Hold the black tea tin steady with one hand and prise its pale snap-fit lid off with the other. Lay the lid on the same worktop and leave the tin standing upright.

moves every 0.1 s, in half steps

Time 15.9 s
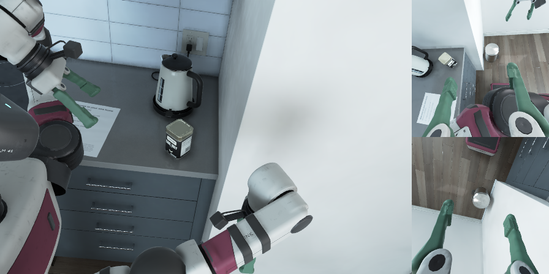C544 R544668337500600500503500600100e498625299 L456620386566575507518493402100e408609433

hold
R498500501501502502500 L510500498500502503500
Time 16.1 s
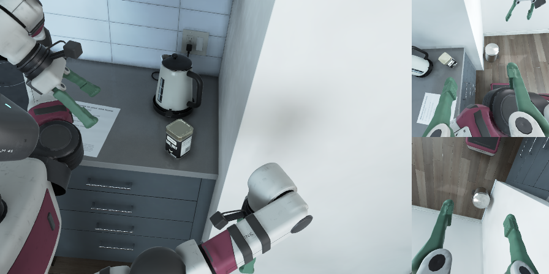C544 R544668337500600500504500600100e498625299 L456620386566575507518493402100e408609433

R496502501506506505500 L529502497500506507500
R494504502510510510500 L553506495498512514500
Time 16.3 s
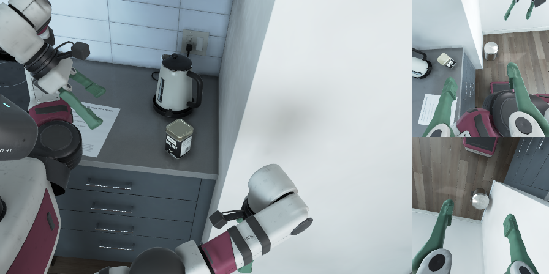C544 R543668337497600503507497600100e498625299 L459620386563578504515493401100e410608433

R492506503512514514500 L576514493497514519500
R490506507517518517500 L590526493494516523500
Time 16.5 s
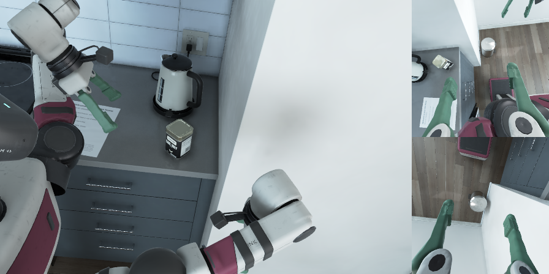C544 R542668338492599508513493599100e498624298 L469622385556583500510493401100e417606434

R490508510521520520500 L593538496493518525500
R490506510521520520500 L588550500490518524500
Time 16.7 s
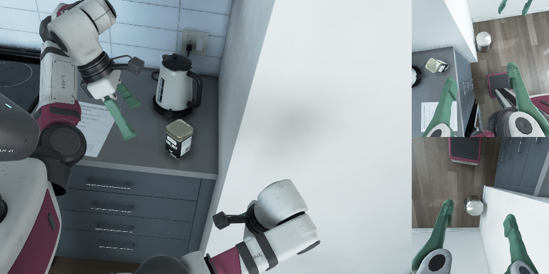C544 R541669339487598515519487597100e499626297 L476625385549587495505491401100e424604435

R488504511521520520500 L583560503487518524500
R488504511521520520500 L576568511486516522500
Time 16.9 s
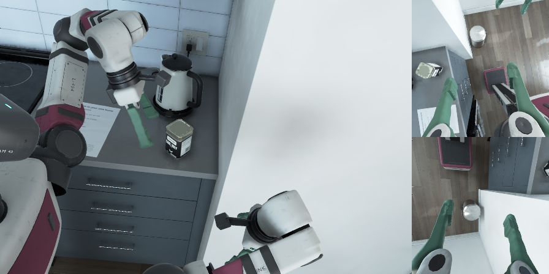C544 R540670340482595524528482594100e500628295 L485632385540591487500486401100e432606437

R489504508519520521500 L567574516485514520500
R490502507519520523500 L559580522485514520500
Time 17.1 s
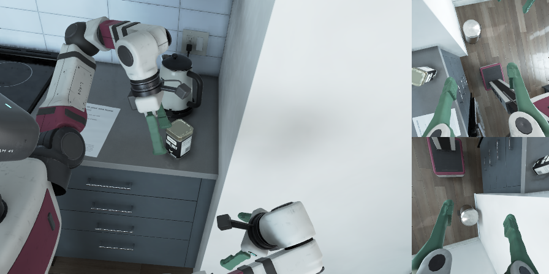C544 R538670341475590535539476589100e502632292 L495643388528593478495479402100e437609439

R490500507519518523500 L551584528484514519500
R491498504519518523500 L540584536484514516500
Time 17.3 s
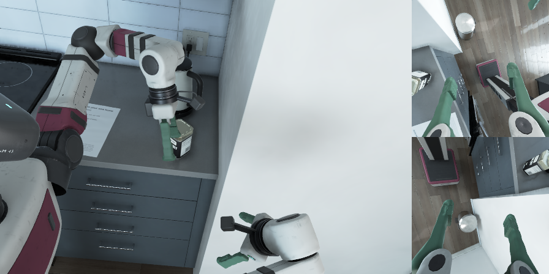C544 R538670341471587541545475586100e502634291 L499650390522594473492474404100e440612440

R491498501516518523500 L529580541484512511500
R491496501513516522500 L519578545482512510500e508542514
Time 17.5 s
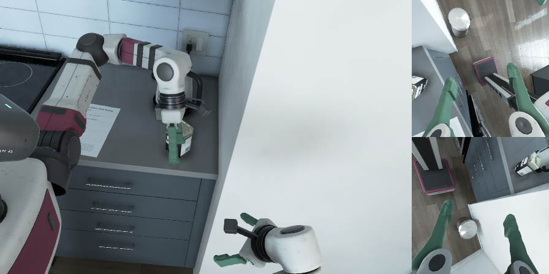C544 R537670342467581548553474580100e503636289 L502659395515593466489467406100e442617442

R492496503514516524500 L510576549483514507500e499536508
R493496500514516524500 L502574552483514504500e494530509
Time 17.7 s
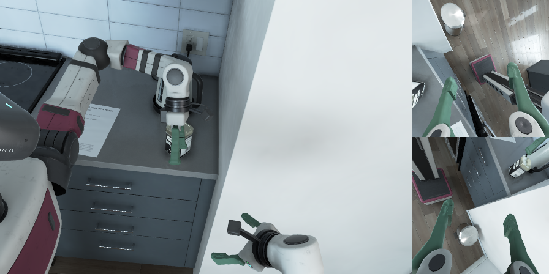C544 R536669342462574556562475574100e503638287 L503669402509590456484458411100e441621443

R493496500514516524500 L492576555482514503500
R493494500516516526500 L480578558481516501500e480556517
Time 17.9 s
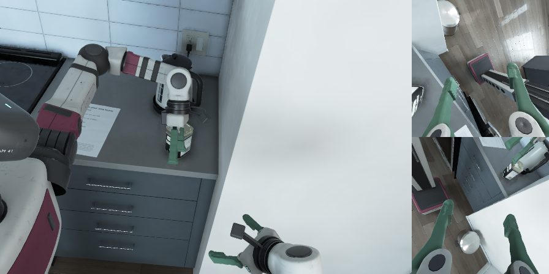C544 R536669342460567563569477569100e504641286 L502678408506586449480451415100e440627445

R495496503515516529500 L468578559479514498500e476530507
R497496502515516529500 L455572558479512495500e474504501
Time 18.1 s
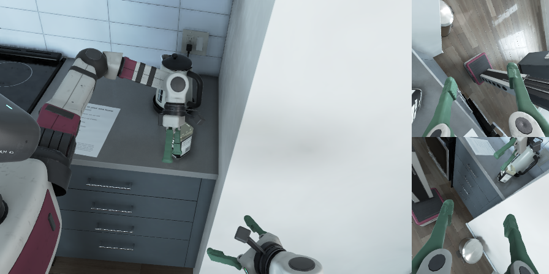C544 R535668343457558569575482563100e504644285 L498686414504581442475444421100e438631446

R495494503516516526500 L444564556480510492500e471500501
R494496502517516525500 L437558556480508489500e465514502
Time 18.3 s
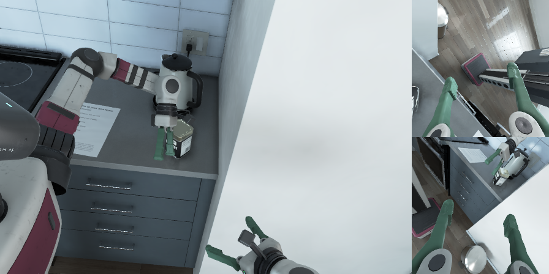C544 R535668343456550575581485557100e504647283 L491693421504576435471439427100e434631446

R494494502518514526500 L432554557480504485500
R494494502518514526500 L432550557482500481500
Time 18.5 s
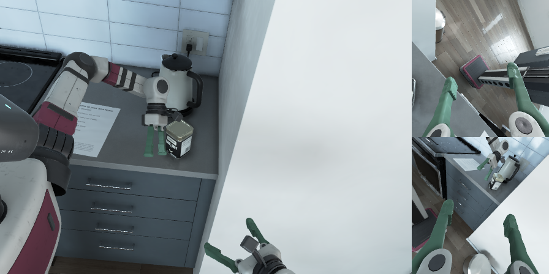C544 R534667343456540580585490552100e503653282 L484699427509570429466435432100e429635447

R490492500518512526500 L432544560486496476500
R488492494517510525500 L436538559489492471500
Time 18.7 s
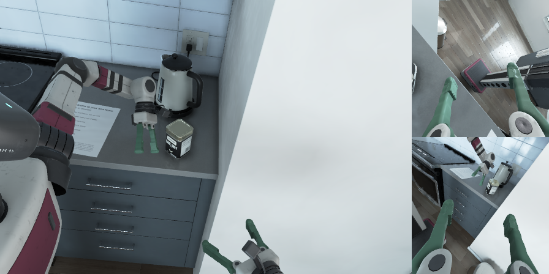C544 R534667343456533584587494548100e502659280 L478703432515566426463435434100e423640446

R489492491515508519500 L451528556497490468500
R491494491510506515500 L466520553502488467500
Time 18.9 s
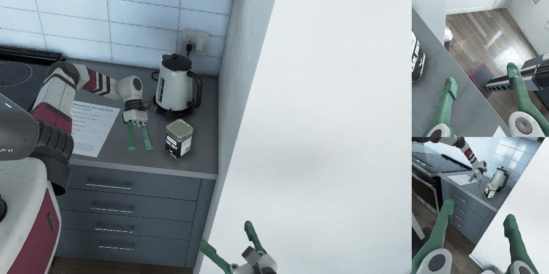C544 R532665342457523587589499545100e500664279 L472706440529561426457440433100e417644446

R495496493506502508500 L479514551503488466500
L493510549508488465500
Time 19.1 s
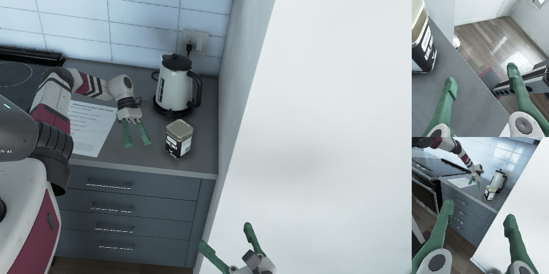C544 R532665341457521588590500544100e500666279 L470708446540558429452447430100e413648445

L504506548509488467500
L508504546512488468500
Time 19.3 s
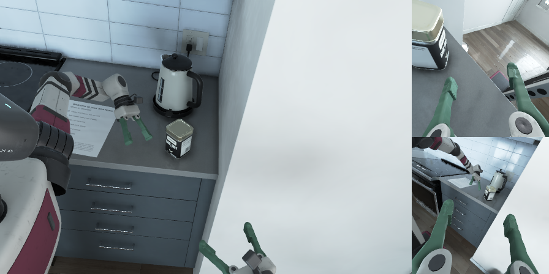C544 R532665341457521588590500544100e500666279 L470708451551554433449456426100e411652444

L514502544513488469500
L520500542513488469500
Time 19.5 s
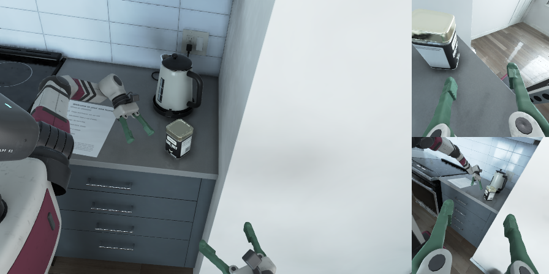C544 R532665341457521588590500544100e500666279 L472708456560551438448466422100e410655443

L526496541513488466500
L527496539514488468500
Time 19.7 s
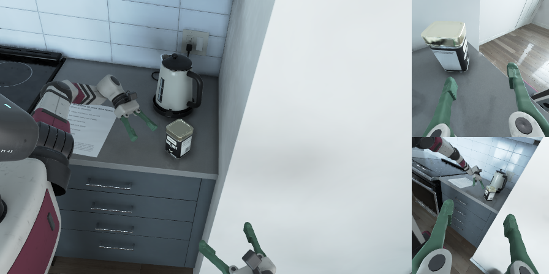C544 R532665341457521588590500544100e500666279 L475708461569546443448476418100e410659442

L530494540513486469500
L532492536514486471500
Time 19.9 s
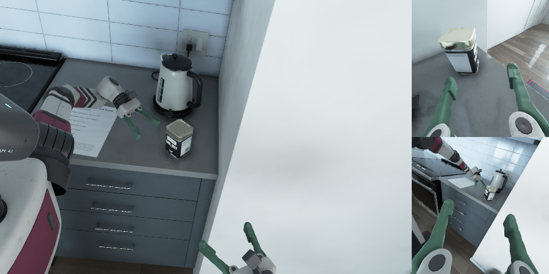C544 R532665341457521588590500544100e500666279 L477707464574541448449484415100e412663441

L531492530512488475500
L526492523510492479500
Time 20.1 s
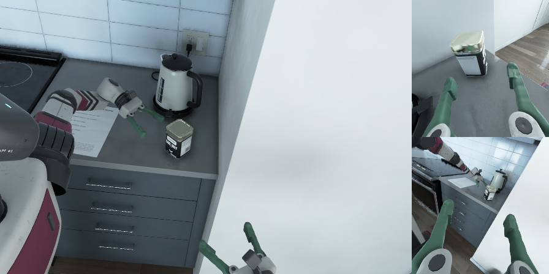C544 R532665341457521588590500544100e500666279 L481706468582535454453494412100e413666441

L519494516507494485500
L512496511503494491500
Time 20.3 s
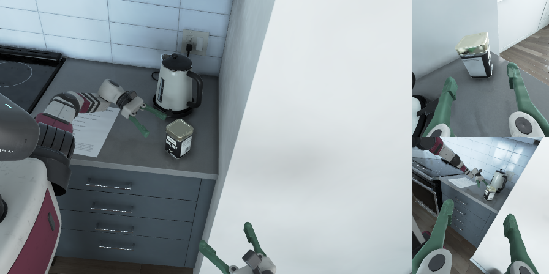C544 R532665341457521588590500544100e500666279 L483706470584532456454499411100e415668441

L505498507502496496500
hold
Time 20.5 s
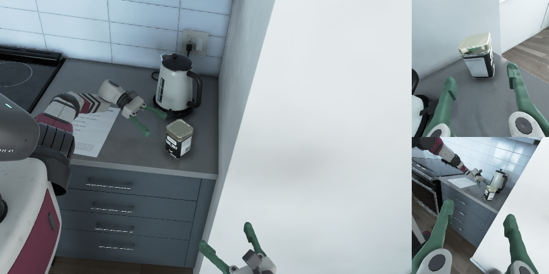C544 R532665341457521588590500544100e500666279 L484706470585531457455500411100e415669440

hold
hold
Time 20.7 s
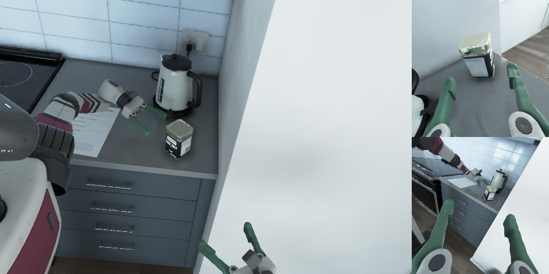C544 R532665341457521588590500544100e500666279 L483706470585531457455500411100e415669440

L516516491
L533530482500502500500
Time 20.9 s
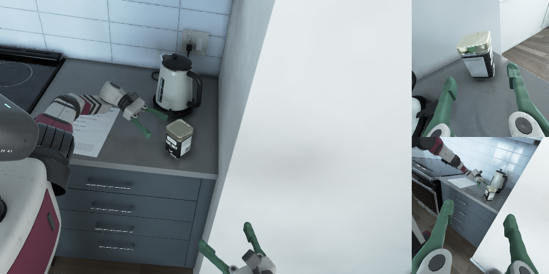C544 R532665341457521588590500544100e500666279 L486708469585531457455500411100e416670440

L552534473
L563532468500502500500
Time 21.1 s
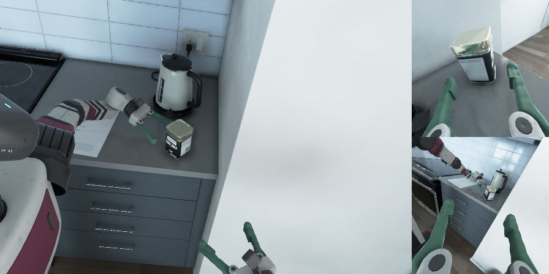C544 R532665341457521588590500544100e500666279 L492712466585531456454500411100e419673439

L557520470500502500500
L544510476
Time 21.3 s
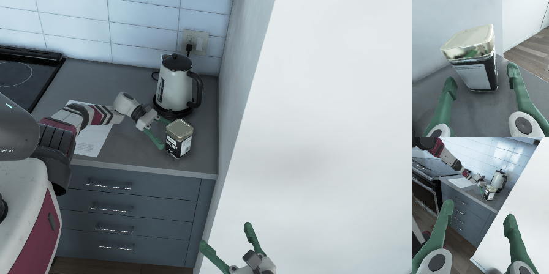C544 R532665341457521588590500544100e500666279 L498714463584531456453500411100e422676438

L535504480
L529502485
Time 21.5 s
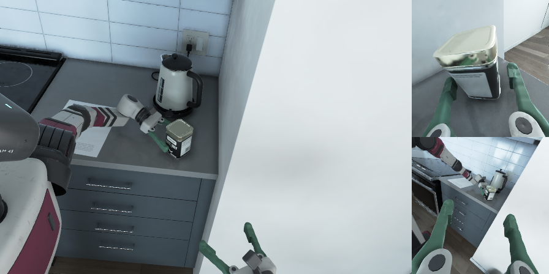C544 R532665341457521588590500544100e500666279 L502714461584531456454500411100e423677438

L516500491
hold
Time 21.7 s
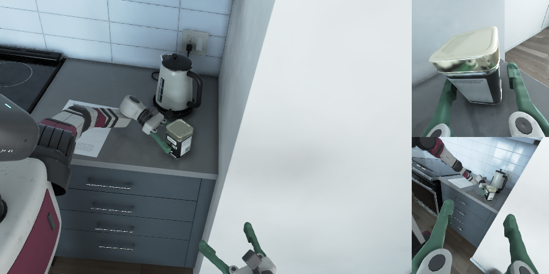C544 R532665341457521588590500544100e500666279 L503714460584531456454500411100e423677438

L500498500
L500498500500500500460
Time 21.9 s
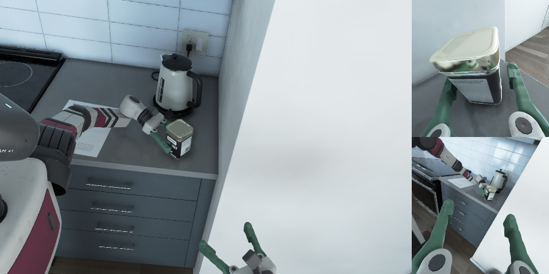C544 R532665341457521588590500544100e500666279 L503714460584531456454500411100e423677438

L500500500500500500460
L499500498500500500460
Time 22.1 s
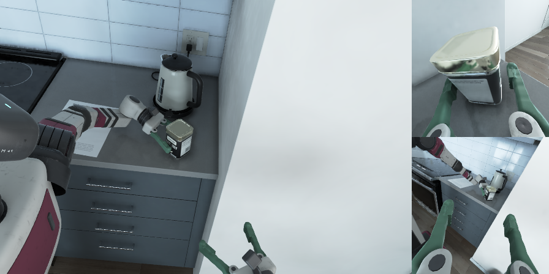C544 R532665341457521588590500544100e500666279 L503714460584531456454500411096e424677438

hold
L500500500500500500460
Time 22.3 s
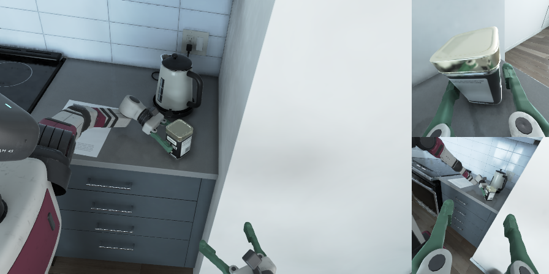C544 R532665341457521588590500544100e500666279 L503714460584531456454500411084e423677438

L500500500500502500460
L500500500500500500490
